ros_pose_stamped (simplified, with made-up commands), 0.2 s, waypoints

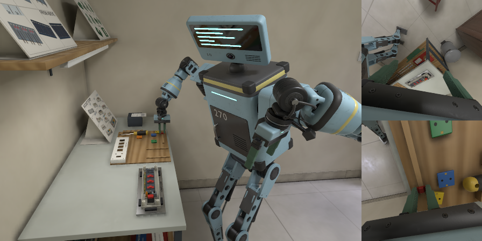R 152 -597 33, 0 0 -100, 91 -41 0, 20. L 341 401 363, 5 -25 -97, 98 18 0, 110. Base. Camera 881 819 715, -49 -79 -35, -85 52 2
right_pose: {position: {x: 0.1523, y: -0.5970, z: 0.0329}, orientation: {x: -0.839, y: -0.545, z: -0.002, w: 0.000}}
right_gripper: {position: 0.0198}
left_pose: {position: {x: 0.3405, y: 0.4014, z: 0.3625}, orientation: {x: 0.633, y: 0.763, z: -0.081, w: 0.097}}
left_gripper: {position: 0.1100}
base: {forward: 0.0000, left: 0.0000, turn_left: 0.000}

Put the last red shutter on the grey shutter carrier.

right_pose: {position: {x: 0.1523, y: -0.5969, z: 0.0324}, orientation: {x: -0.839, y: -0.544, z: 0.002, w: -0.002}}
right_gripper: {position: 0.0000}
left_pose: {position: {x: 0.3411, y: 0.4012, z: 0.3622}, orientation: {x: 0.628, y: 0.768, z: -0.081, w: 0.094}}
base: {forward: 0.0000, left: 0.0004, turn_left: 0.000}
